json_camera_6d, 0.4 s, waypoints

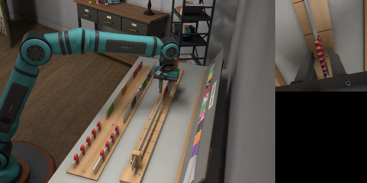R 130 -1 1403, -2 85 53, -96 -17 24, 30. Camera 799, 2 -85 -53
{"arm": {"position": [0.130, -0.001, 1.403], "rotation": [-0.294, 0.499, -0.815, -0.956, -0.174, 0.238], "gripper": 0.030}}

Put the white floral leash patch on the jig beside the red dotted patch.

{"arm": {"position": [0.099, -0.043, 1.392], "rotation": [-0.295, 0.499, -0.815, -0.955, -0.176, 0.238], "gripper": 0.030}}
